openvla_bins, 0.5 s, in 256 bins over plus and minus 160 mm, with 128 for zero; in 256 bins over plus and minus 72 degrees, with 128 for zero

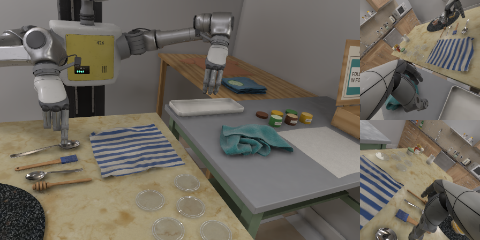R -323 30 730, -12 89 44, 48 44 -76, 67, tips 9 -7 134, 16 107 136, 7 47 81, -11 43 71. L 101 -121 977, -12 85 51, 12 -50 86, 48, tips 13 -19 134, 25 -82 135, 7 -83 135, -11 -83 132. Base. Camera 1245, 13 -89 -44

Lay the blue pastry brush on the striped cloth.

122 141 131 128 128 128 96 131 141 123 128 114 121 128 128 128 128 128 128 128 128 128 128 128 128 118 128 128 128 128 128 128 128 128 128 128 128 128 128 128 128
